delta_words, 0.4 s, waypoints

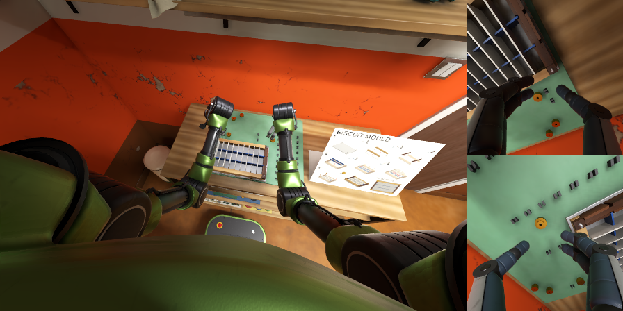R 220 699 504, -8 100 3, -57 -2 -82, 50, tips 0 -34 145, 12 33 147, -12 33 147. L -95 684 498, 0 100 0, -69 0 72, 35, tips 0 26 145, 12 -26 147, -12 -25 147. Base. Camera 1614, 0 89 46, 100 0 0

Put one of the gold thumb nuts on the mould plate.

R right 7 down 16 away 3 tipnear 2 ccw 5 tipright 4t500500500i500501501m500500500 L right 0t500500500i500500500m500500500 B500500500
